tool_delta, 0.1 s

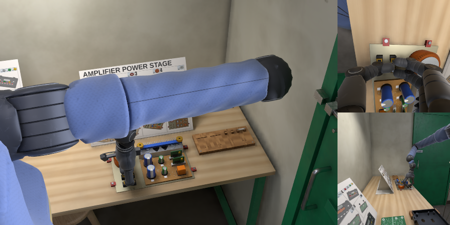R -156 1155 1003, -4 98 18, -22 -19 96, 0, tips 0 -11 158, 15 10 160, -15 10 160. Base. Camera 1180, 0 65 76, 100 1 0

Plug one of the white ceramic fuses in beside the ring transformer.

R500500502500500501501t500498500i500502500m500502500 B500500500
